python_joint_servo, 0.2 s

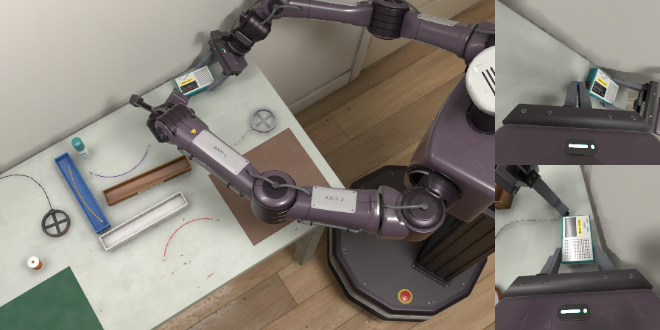R joints 70 2 -51 41 -58 -14 -135, 714 90 20, 36 61 -71, 86 -51 -1, 60. L joints 91 29 -101 41 -49 35 -66, 744 199 22, 34 -55 -76, -15 -83 54, 4. Torso joints 576. Base. Camera 172 728 1611, 18 -29 -94, -85 -53 0
right.servo_j([1.230, 0.039, -0.883, 0.713, -1.013, -0.252, -2.357])
right.gripper.move(0.060)
left.servo_j([1.586, 0.504, -1.771, 0.724, -0.855, 0.608, -1.158])
left.gripper.move(0.004)
torso.move(0.576)
base.move(0.000, 0.000, 0.000)

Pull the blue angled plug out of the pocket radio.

right.servo_j([1.224, 0.044, -0.885, 0.730, -1.005, -0.262, -2.351])
right.gripper.move(0.080)
left.servo_j([1.585, 0.501, -1.773, 0.718, -0.854, 0.611, -1.159])
left.gripper.move(0.015)
